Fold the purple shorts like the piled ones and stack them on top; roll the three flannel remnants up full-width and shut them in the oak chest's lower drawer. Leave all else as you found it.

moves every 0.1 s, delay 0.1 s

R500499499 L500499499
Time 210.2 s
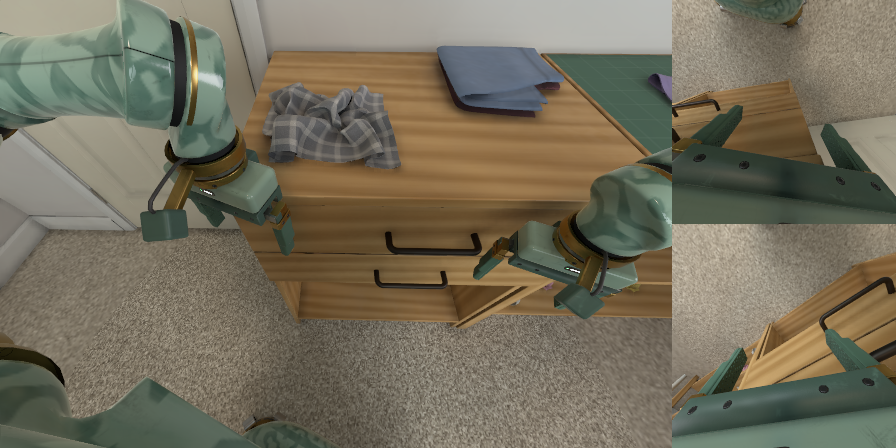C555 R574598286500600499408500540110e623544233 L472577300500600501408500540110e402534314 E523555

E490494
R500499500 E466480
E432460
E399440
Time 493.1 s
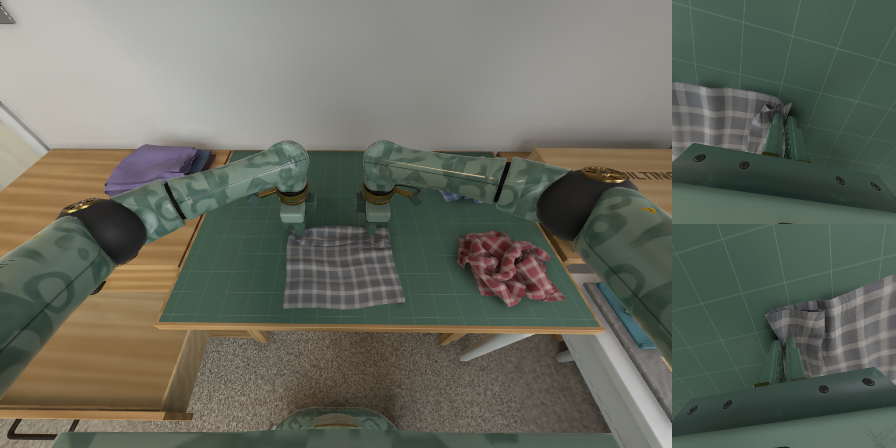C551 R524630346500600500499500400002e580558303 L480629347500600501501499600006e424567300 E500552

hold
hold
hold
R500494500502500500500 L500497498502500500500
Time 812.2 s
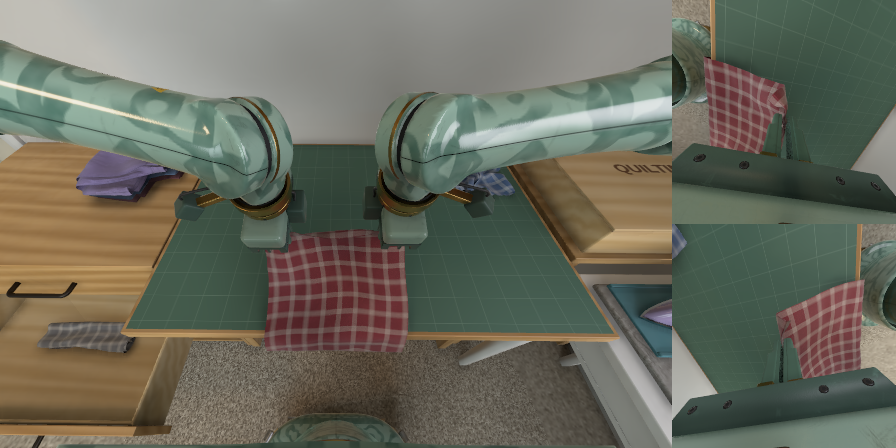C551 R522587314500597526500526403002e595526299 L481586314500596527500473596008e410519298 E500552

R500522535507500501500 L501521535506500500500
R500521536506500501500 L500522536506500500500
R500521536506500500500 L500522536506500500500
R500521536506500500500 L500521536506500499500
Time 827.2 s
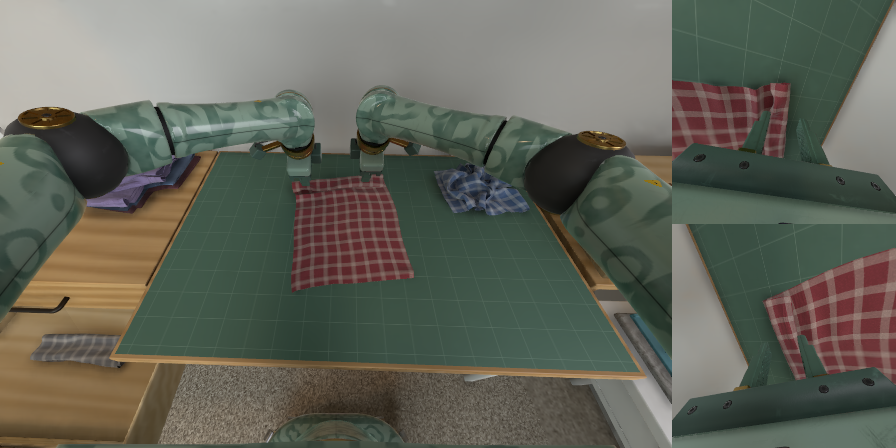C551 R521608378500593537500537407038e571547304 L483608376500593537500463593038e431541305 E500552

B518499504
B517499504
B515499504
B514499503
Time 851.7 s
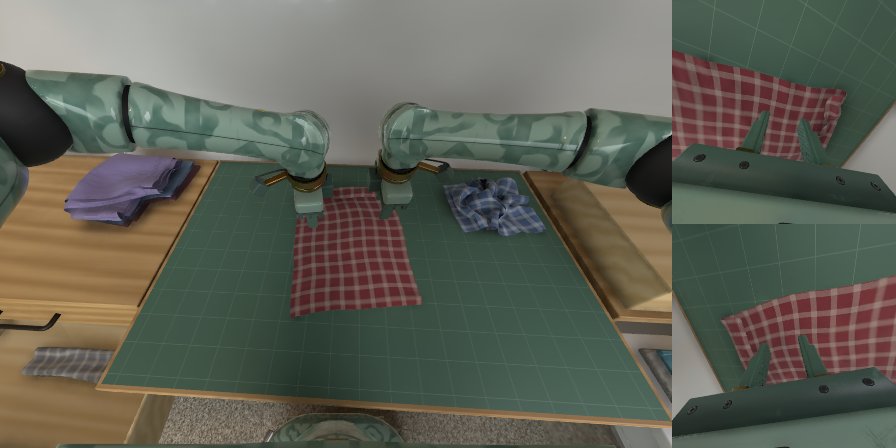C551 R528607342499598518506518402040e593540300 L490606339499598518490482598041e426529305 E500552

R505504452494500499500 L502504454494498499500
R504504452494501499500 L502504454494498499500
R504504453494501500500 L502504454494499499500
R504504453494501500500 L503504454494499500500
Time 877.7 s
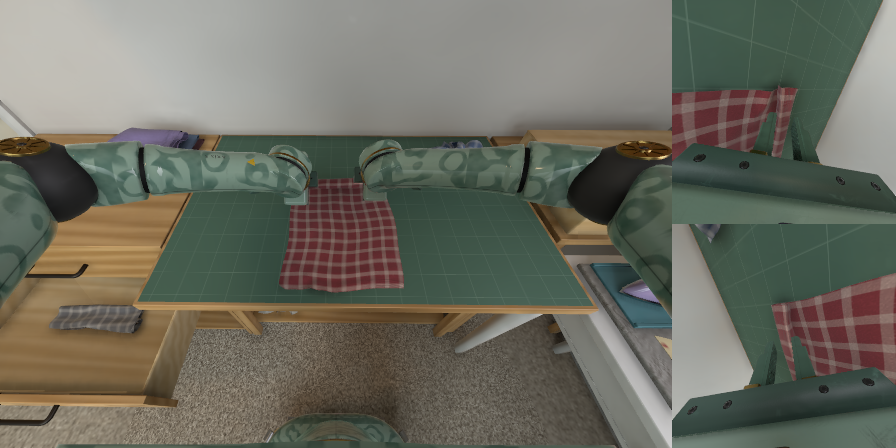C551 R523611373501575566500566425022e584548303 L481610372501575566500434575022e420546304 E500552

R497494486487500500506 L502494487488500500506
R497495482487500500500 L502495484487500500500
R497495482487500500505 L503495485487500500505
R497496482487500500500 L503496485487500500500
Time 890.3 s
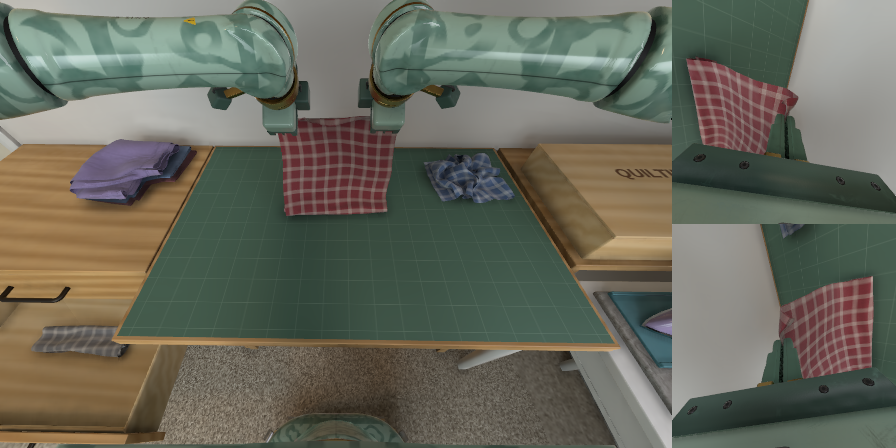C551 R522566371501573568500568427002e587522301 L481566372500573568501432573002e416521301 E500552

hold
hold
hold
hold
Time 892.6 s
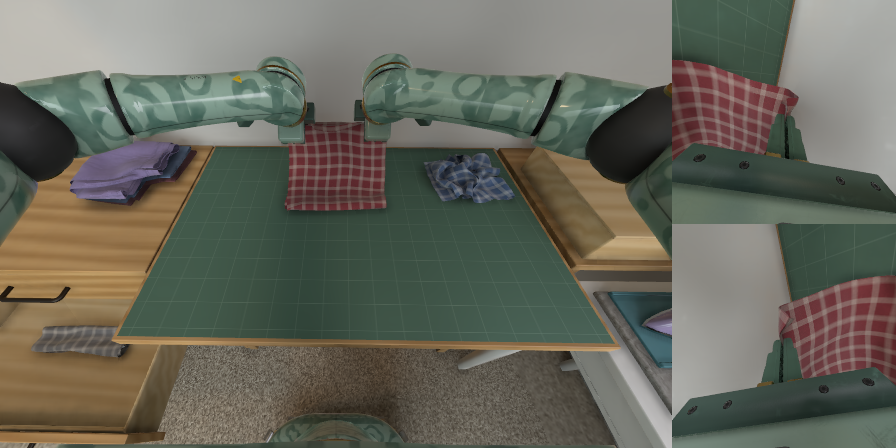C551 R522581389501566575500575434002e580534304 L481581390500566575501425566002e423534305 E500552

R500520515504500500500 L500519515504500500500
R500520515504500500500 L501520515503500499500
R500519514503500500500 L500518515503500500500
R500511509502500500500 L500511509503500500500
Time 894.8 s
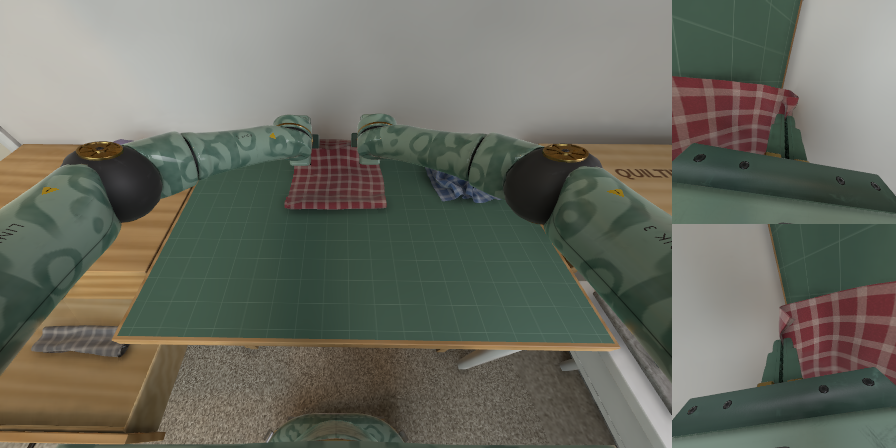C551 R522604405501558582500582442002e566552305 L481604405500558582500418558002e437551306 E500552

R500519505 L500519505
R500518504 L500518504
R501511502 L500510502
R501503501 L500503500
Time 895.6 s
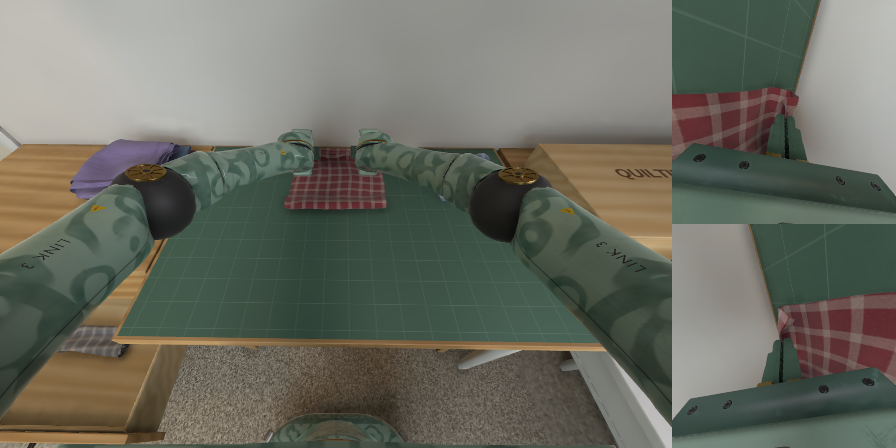C551 R522614408501557582500582443002e557558303 L481613408500558582500418558002e445557304 E500552

R500495498500500500522 L500495498500500500522
R500494497 L500494498
R500493497500500500503 L500494497500500500503e494493502
R502490494499500500500e512489503 L498490494499500500500e488489503
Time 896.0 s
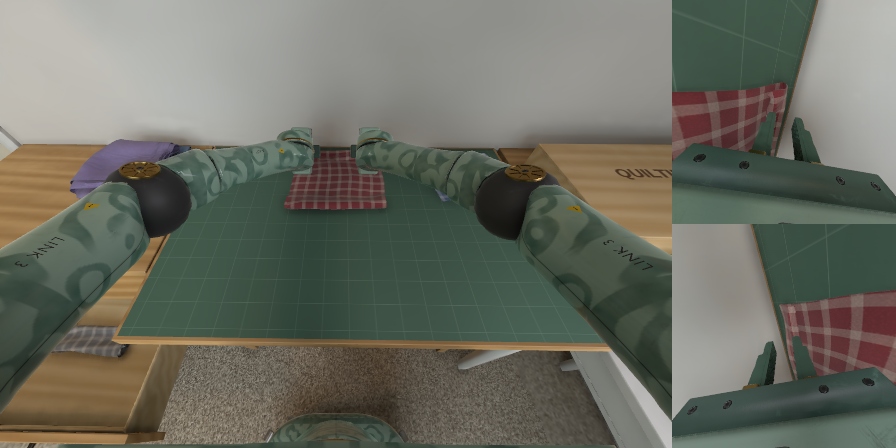C551 R522612407500557582500582443027e559557304 L481612407500558582500418558027e444557305 E500552

R503486490497500500503 L497486490497500500503
R504483488496500500500 L496483488497500500500
R503485486496500500500 L496486486496500500500
R502489482492500500500 L497489482492500500500
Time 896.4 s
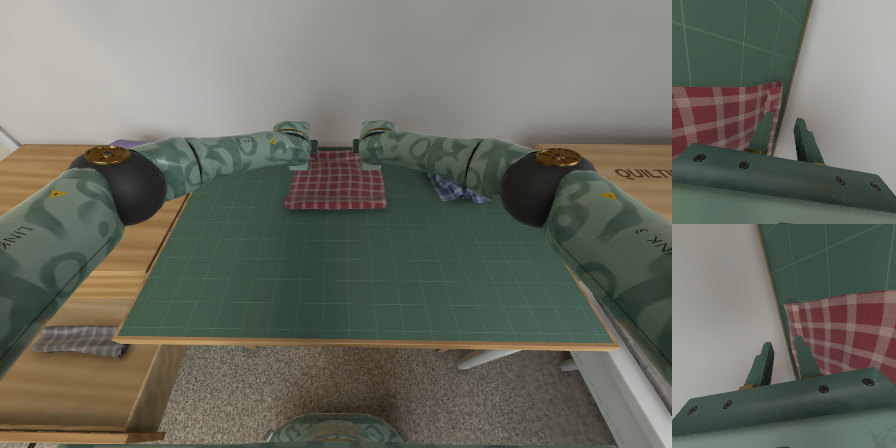C551 R524607403501561580500580439030e566552305 L480606404500560580501420560030e437552306 E500552

R499493476488500500503 L500494476488500500503
R498494472486500500500 L501495472486500500500
R498496471485500500500 L501496471485500500500
R498496471485500501500 L501495471485500500500
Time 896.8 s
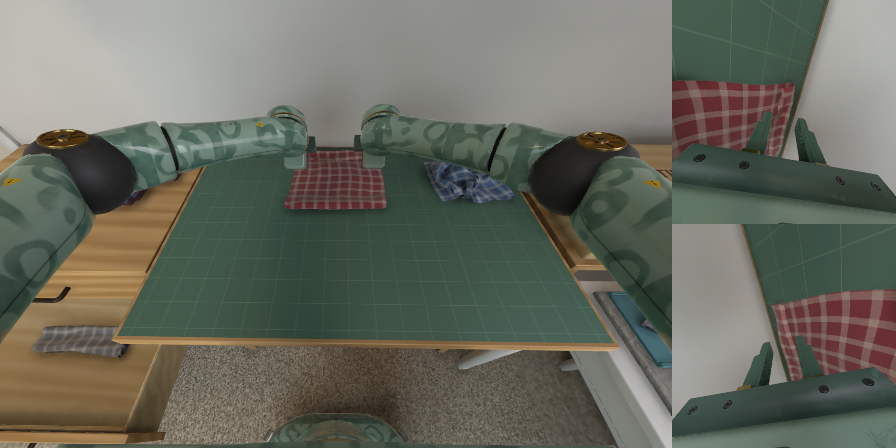C551 R524604393501573569500569427033e573548305 L479603394500573569501431573033e430547306 E500552

R497496470485500501503 L502496470485500500503
R498496470485500500500 L502496470485500500500e496487501
R497496471485500500500 L502496471484500500500
R497499474484500500500 L502499475484500500500
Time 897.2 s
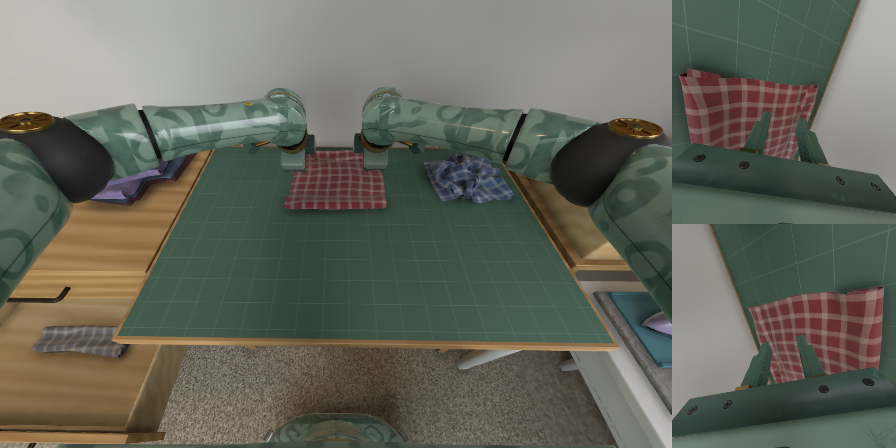C551 R523602381500585552499552415036e576544305 L480602382501585552501448585036e427542306 E500552

R497502477484500500500 L503503477484500500500
R496504479484500500500e493495501 L503505478485500500500
R497505479485500500500e492496502 L503504478485500501500
R496504479485500500500 L503504479485499501500
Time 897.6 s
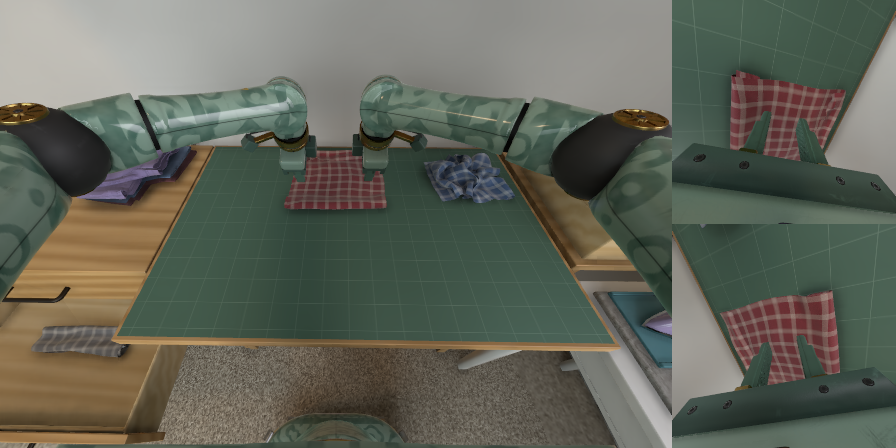C551 R522603372501595532499532405036e575541305 L481603372501595532501468595036e427540306 E500552

R496504478485500501500 L503503479485499500500
R497504478484500501500 L503504479484500500500
R497504480485500500500 L503503480485500500500
R498502487491500500500 L502502487491500500500
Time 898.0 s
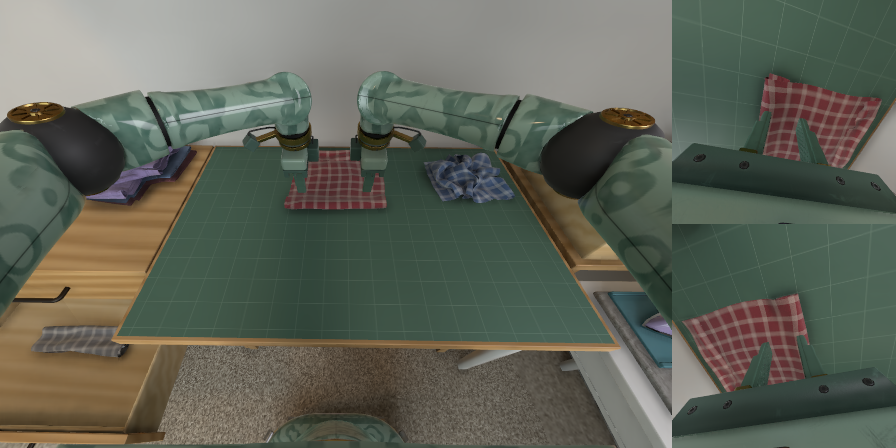C551 R520605363500599511499511401036e572541306 L482604363500599510501490599036e431540306 E500552

hold
hold
hold
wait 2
L500500499
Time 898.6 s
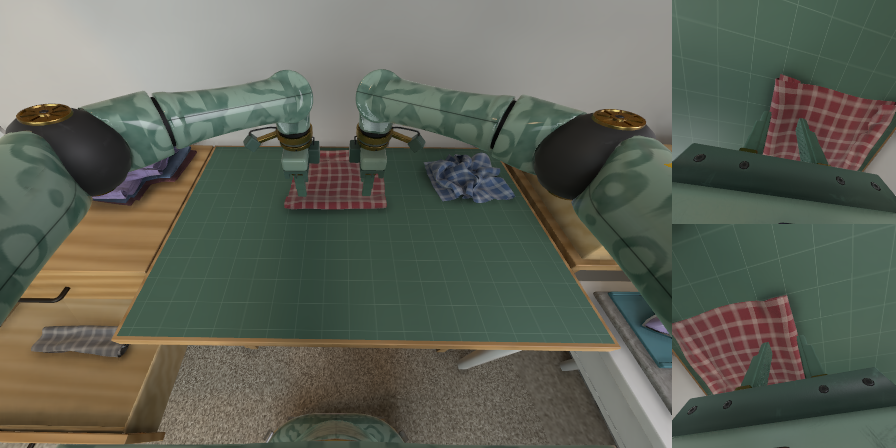C551 R520606361500600505499505400036e571542306 L483605361500600505501495600036e433540307 E500552

hold
L499500499
hold
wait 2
R500504502498500500500 L500504503498500500500
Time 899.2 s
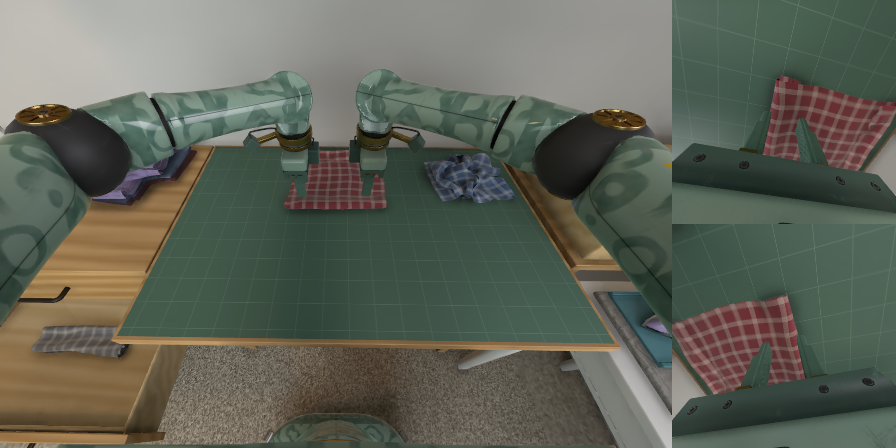C551 R520606361500600505499505400036e571542306 L482605361500600505501495600036e432540307 E500552

R500509505495500500500 L500509505496500500500
R499513506494500500500 L501512507494500500500
R499513506495500500497 L501512507495500500497
R499512506495500500500 L501511506495500500500
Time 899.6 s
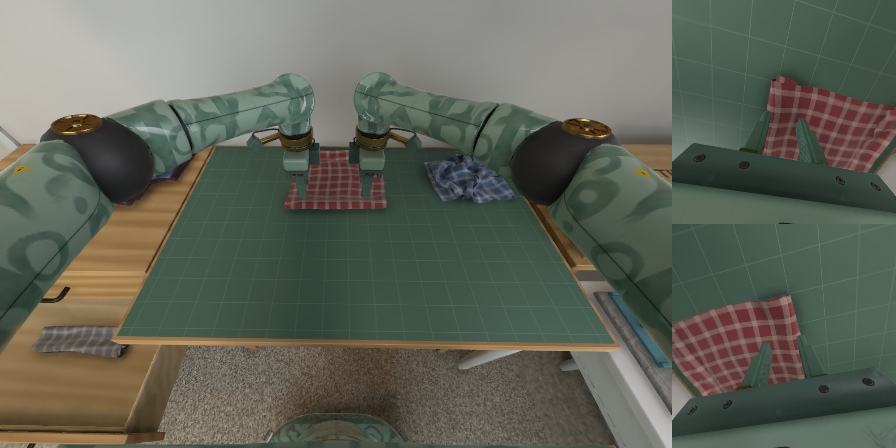C551 R520610363500600499499499400035e565544306 L483609363500600499501501600034e438543307 E500552

R499512505495500500500 L500511506495500501500
R499513502 L500513503
R500515500 L500515501
R501515500500500499500 L500515500
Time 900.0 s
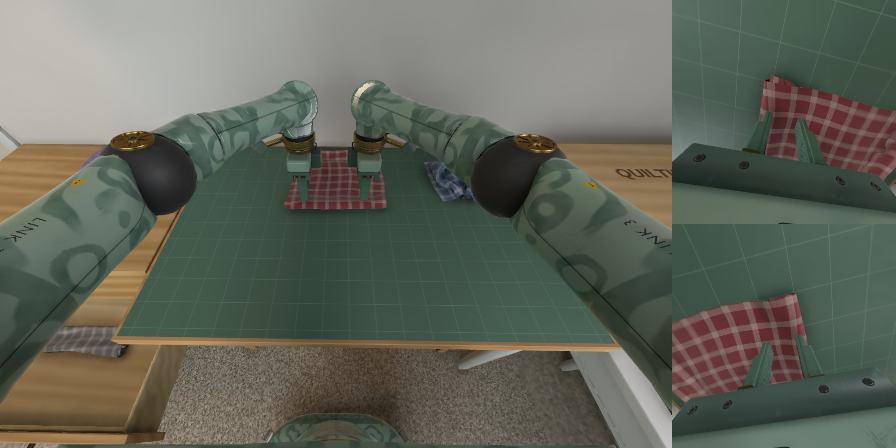C551 R519615364499600493499493400033e554548305 L483615365500600492501508600033e449548306 E500552

R500514500 L500514499
R499509500 L499509500
hold
hold
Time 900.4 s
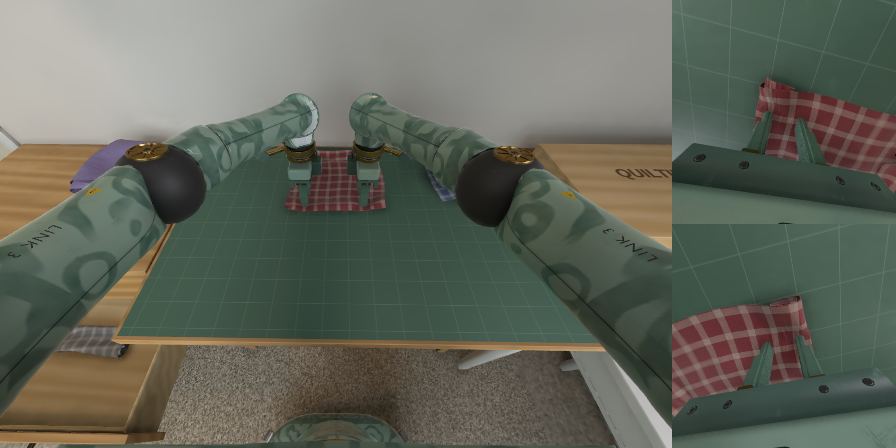C551 R519620365500600493499493400033e550551304 L483619365499600493501507600033e451551306 E500552

hold
hold
R501500500
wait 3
R500500499500500500490 L500500498500500500490
R500500497500500500490 L500500496500500500490
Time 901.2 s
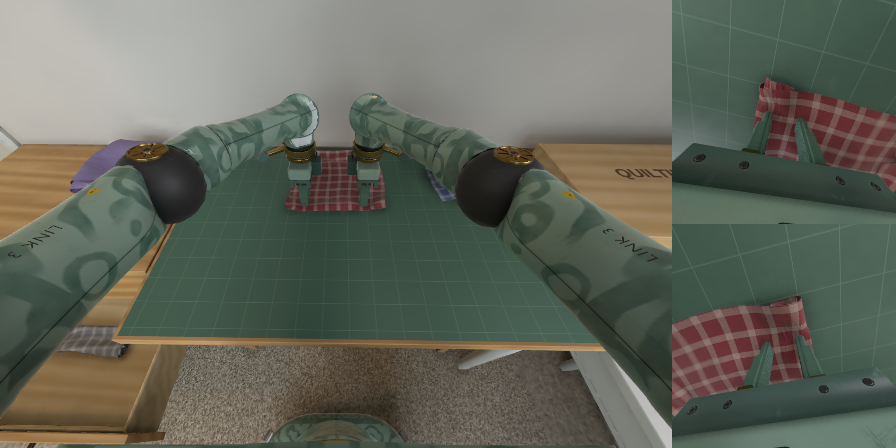C551 R520620365500600493499493400033e550551304 L483619365499600493501507600033e451551306 E500552

R500500495500500500490 L500500495500500499490
R501500494500500500490 L500500494500500500490
R500500495 L500500494
R500500495500500500490 L500500495499500500493
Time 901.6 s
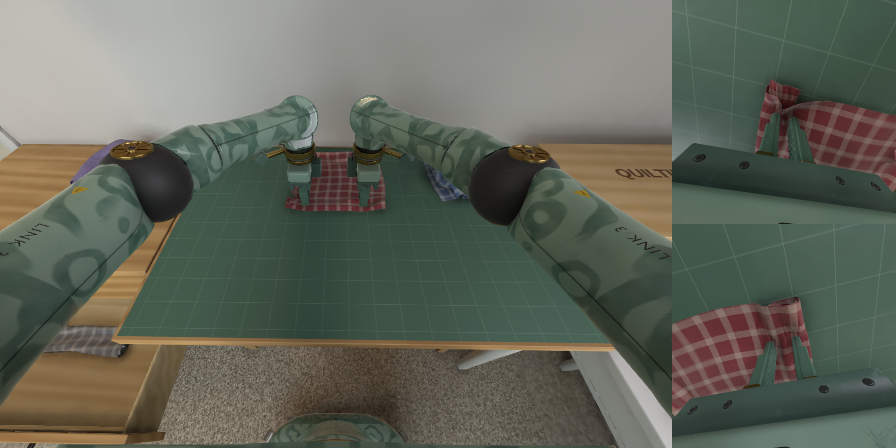C551 R520620363500600493499493400014e555551305 L483619363499600494501506600013e447551306 E500552

R500500495500500500493 L500500495499500499493
R500500494500500500493 L500501494500500500495
hold
R500500498500500501495
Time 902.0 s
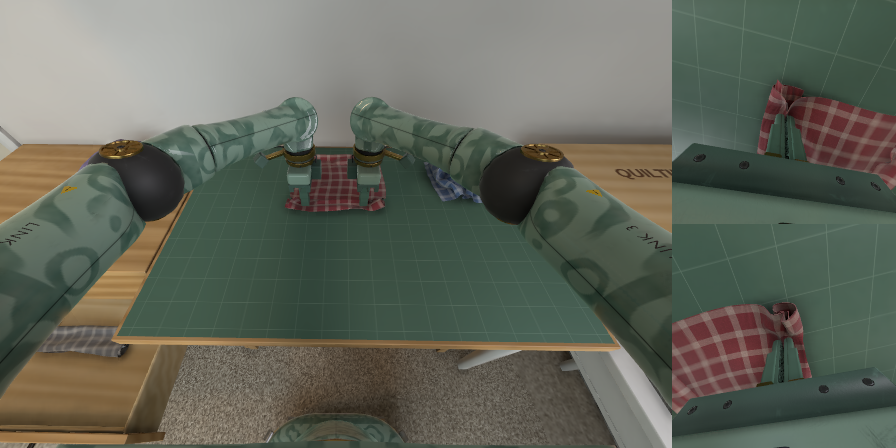C551 R520620361500600494499494400003e558551305 L483619362500600493501507600002e444550306 E500552

hold
hold
hold
hold
R500495499505500499500 L499496498505500500500e483492501
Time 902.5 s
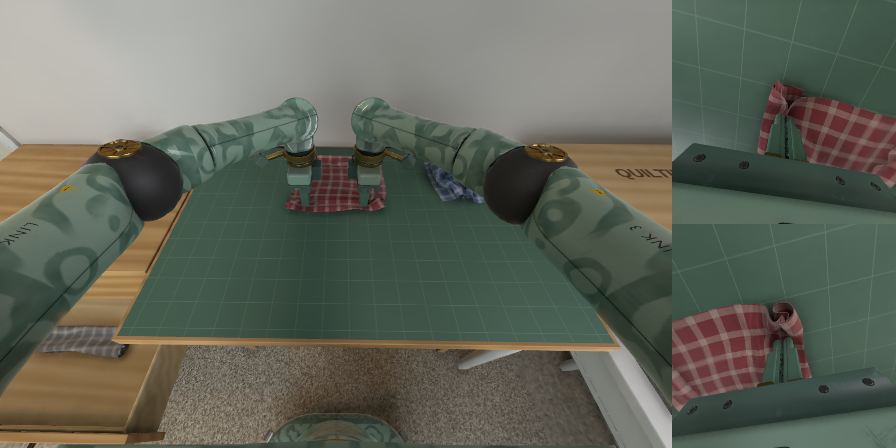C551 R520620361499600494499494400002e560551305 L483619362500600493501507600002e443550306 E500552

R500491497511500499500e531487502 L499492496511500500500e469486501
R500488496515500500500 L499489495514500500500
R501488495515500500500 L500489494515500500500
R501490494516500500500 L500490494517500500500
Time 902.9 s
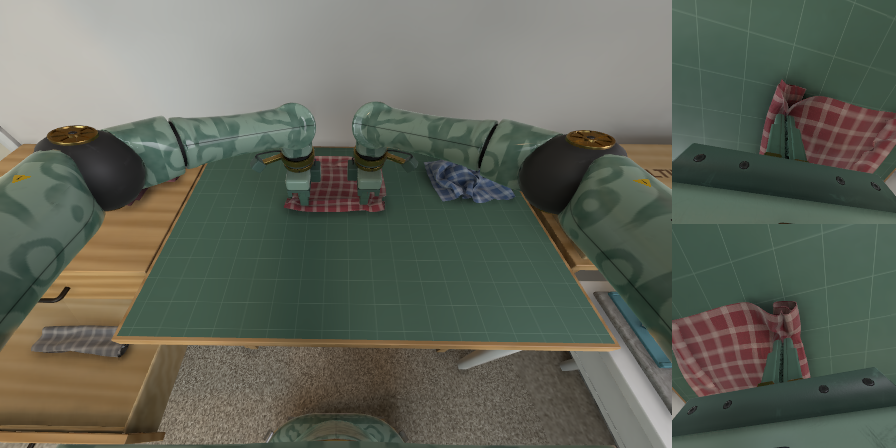C551 R520617360500600510499510400002e569547306 L483616361499600509501491600002e434546306 E500552

R501492492519500500500 L499492492519501499500
R501493491520500500500 L499492490519501499500
R500492491519500499500 L500493491518500500500
R500495494512500499500 L500496494512500500500
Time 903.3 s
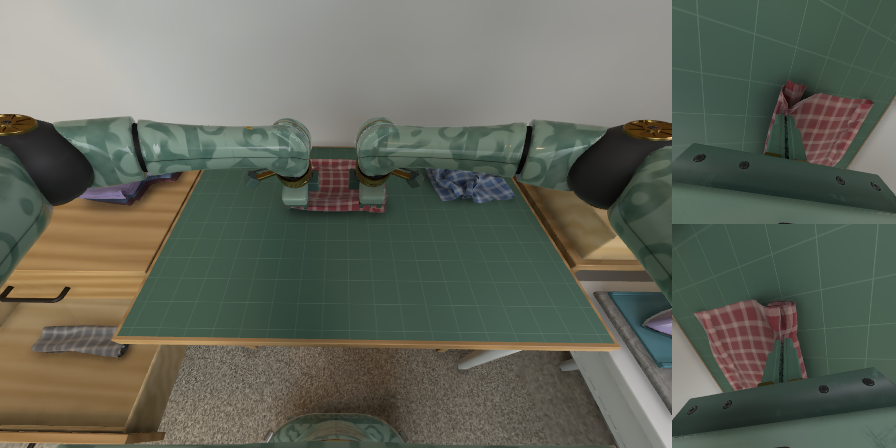C551 R520614357500593536499536407002e581544304 L482613358500593536501464593002e422542305 E500552

hold
hold
L500499500
hold
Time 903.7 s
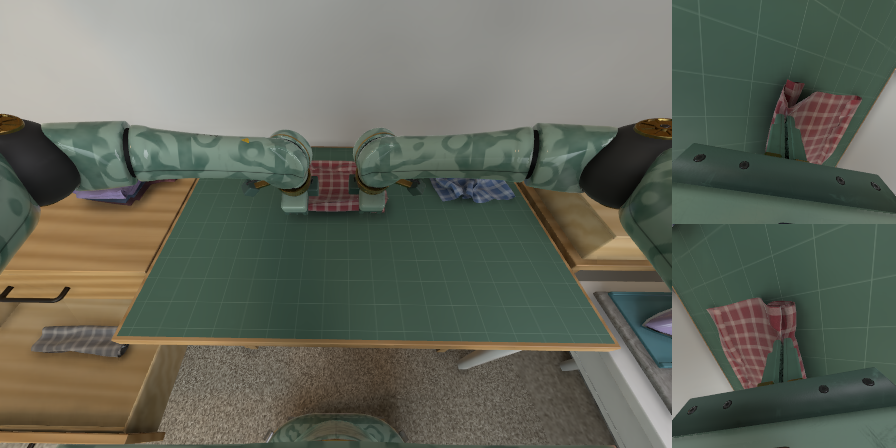C551 R520613356501591542499542409002e583543303 L482612356501591542501458591002e419541304 E500552

hold
R500500500499500500500 L500500500499500501500
R500502503494500500500 L500503503494500501500
R500504506488500500500 L500505507488500500500
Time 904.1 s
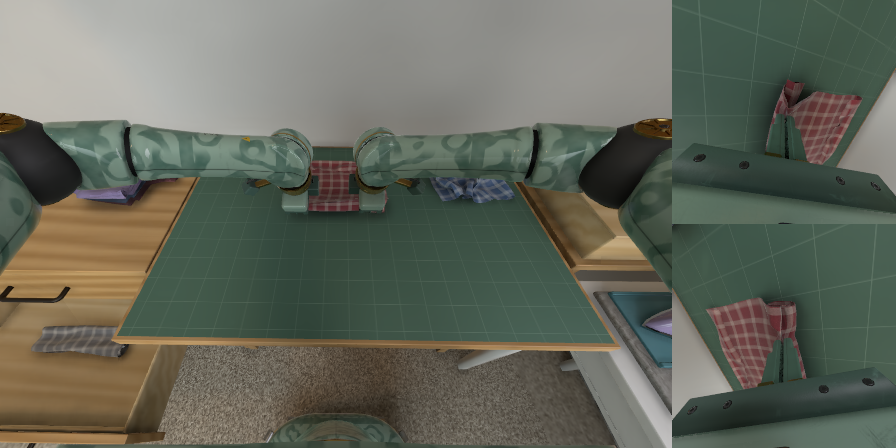C551 R520613356501591541499541409002e583543303 L483612357500591541501459591002e420541304 E500552

R500506508485500500500 L500506508485500500500
R500506508484500501500 L500505508484500500500
R500505507484500501500 L500505508484499500500
R500505507485500500500 L500505508485499500500
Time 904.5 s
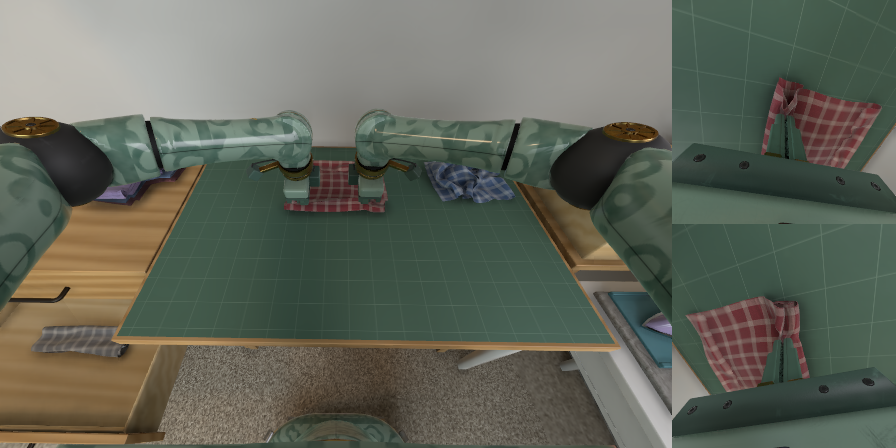C551 R520616360500598520499520402002e577545305 L483615360500598519501481598002e426543305 E500552

R499506507486500500500 L500506507487500501500
R499506505488500500510 L500505506489500500510
R500503505493500500509 L500502505493500500500
R501499504498500500512 L499499505498500500518
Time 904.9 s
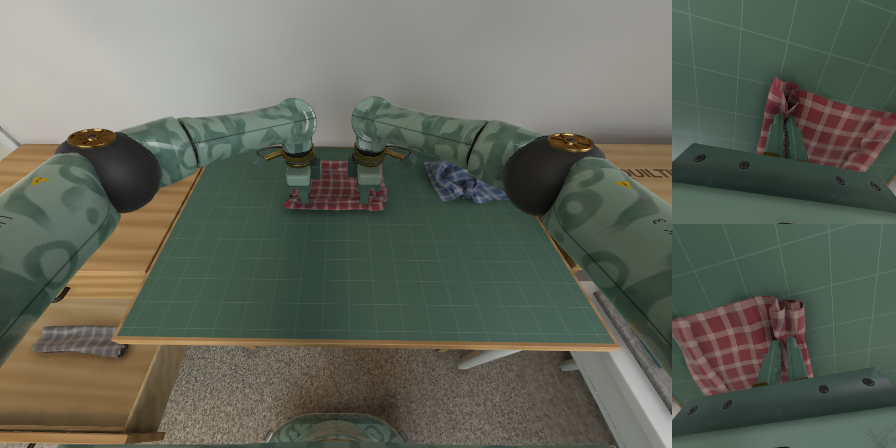C551 R520618362500600500499500400012e565548306 L483618363500600501501499600012e438547306 E500552

R500497504 L500497504
R501496504501500500505 L500496504501500500505
R500492502 L500491501
R500486499500500499505 L500486498500500500505
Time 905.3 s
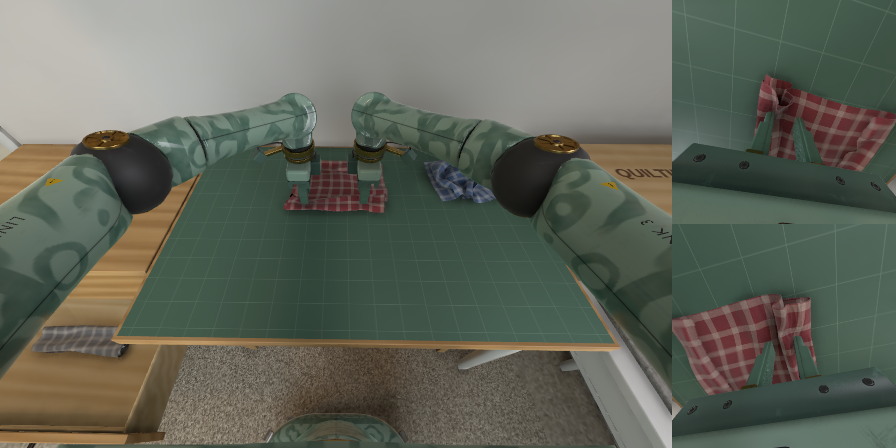C551 R520617364499600500499500400028e561549306 L483616365500600500501500600027e441548306 E500552

R500483496 L500483497
R500484495500500500505 L499485495500500501505
R500488490 L500489489
R500492484 L500492483
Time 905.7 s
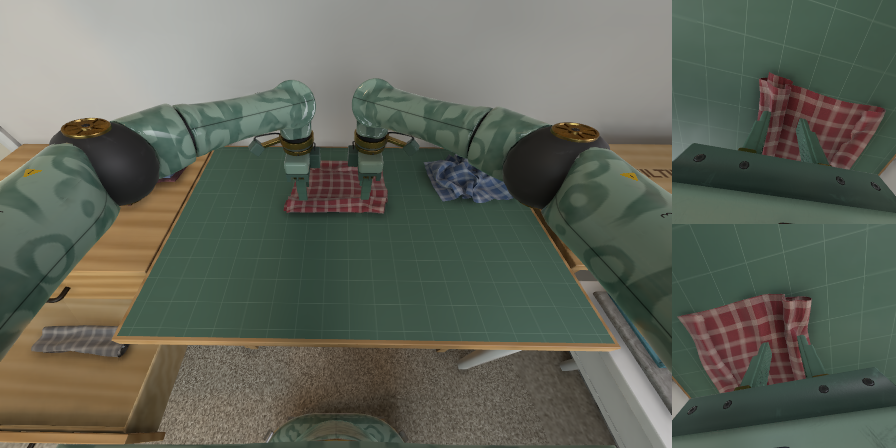C551 R520611363500600500499500400038e563545306 L483610363500600500501500600037e439544307 E500552

R500495487 L500495487
L500498494
hold
hold
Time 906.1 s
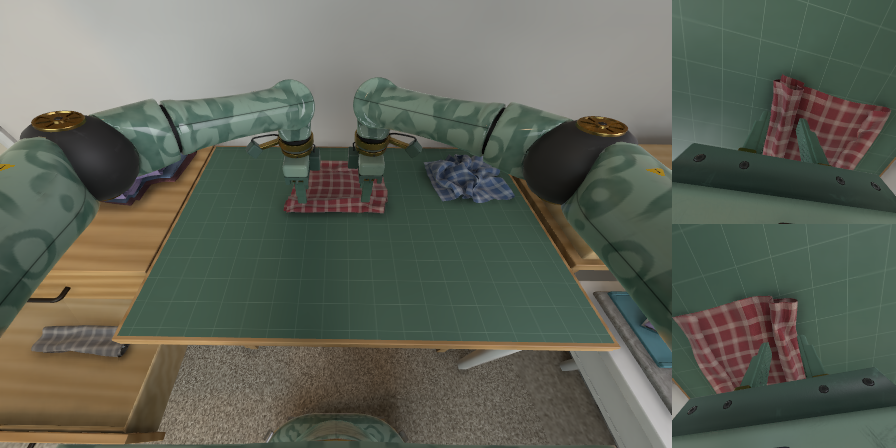C551 R520609359500600500499500400038e569544306 L483609359499600500501500600037e434542307 E500552

R501502505505500500491e504497500 L500501505505500499491e497497500
R501503510510500500483 L500503510509500499483
R501504513512500500500 L499504513512500500500
R500504513512500500492 L499504513512500500492
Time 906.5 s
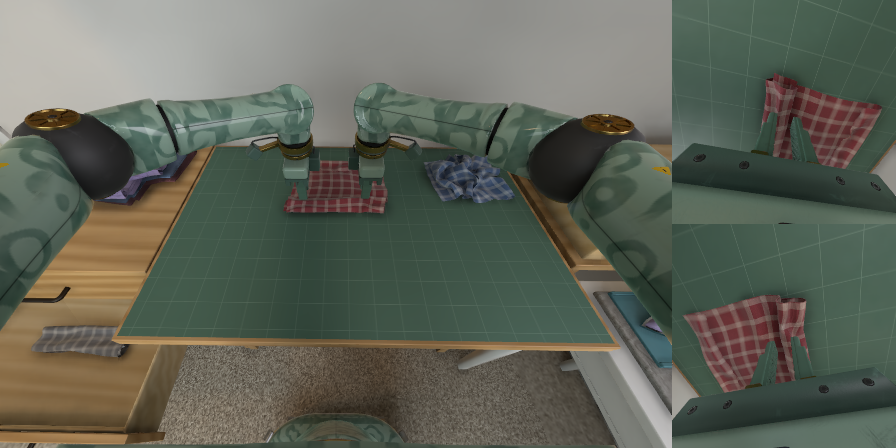C551 R520610362500600509499509400021e570543306 L483610362500600508501492600020e433542307 E500552

R500504513512500500500 L499504513512500500500
R501503513512500500495 L500504513512500500495
R501503513513500500500 L500503512512500500500
R501504512512500500500 L500503512512500499500
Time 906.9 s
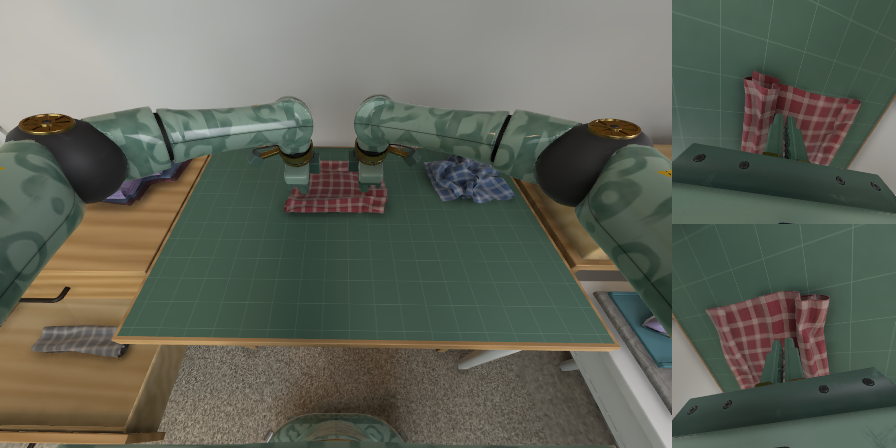C551 R520612368500597526499526403005e573544305 L482612368500597526501474597005e430543306 E500552

R501506508509500500500 L499506508509500499500
R500508504506500500495 L500508504506500500495
R500509502504500500500 L500509502505500500500
R500509501504500500500 L501509501504500500500
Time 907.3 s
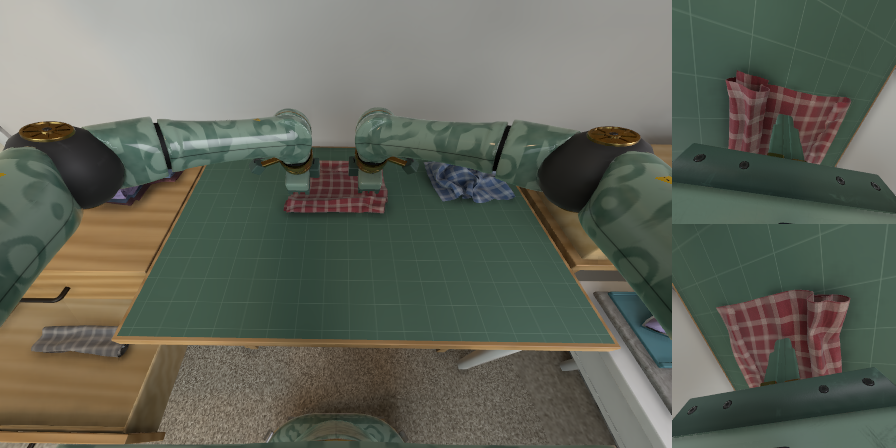C551 R520615371500593537499537407000e574546305 L482615371500593537501463593000e428545306 E500552

R500509502504500500500 L499509502504500500500
R500508502504500500500 L500508502504500500500
R500505501503500500500 L500505501
hold
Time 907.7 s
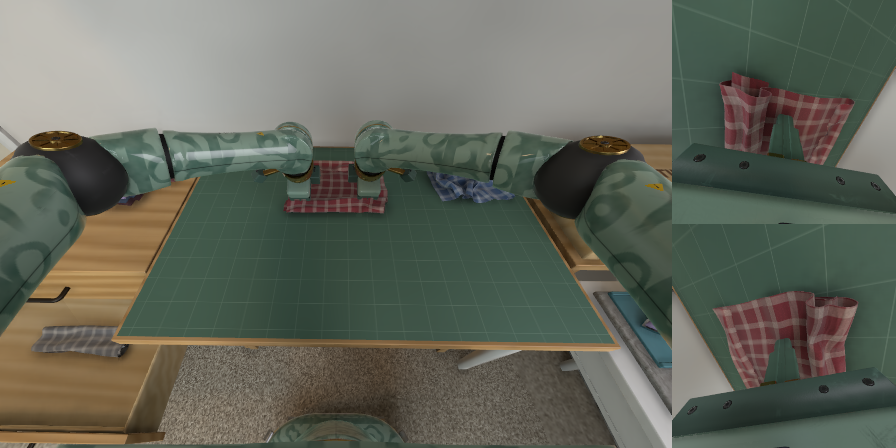C551 R520619372500591542499542409000e575548305 L482619372500591542501458591000e428547305 E500552

L500500499
hold
hold
hold
R500500500 L499501500
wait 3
R500500500
hold
R500500499
hold
